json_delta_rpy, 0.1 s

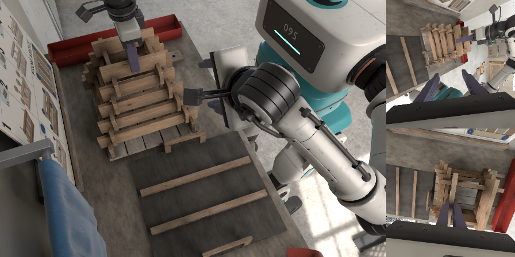R 496 -196 1089, 0 0 -100, -14 -99 0, 11. L 416 61 1222, -13 -70 -71, -12 -69 71, 72. Base. Camera 658 411 1709, -27 -47 -84, -87 49 1

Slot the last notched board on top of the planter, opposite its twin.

{"right": {"position": {"x": 0.0, "y": 0.0, "z": -1.1}, "grip": 0.00}}
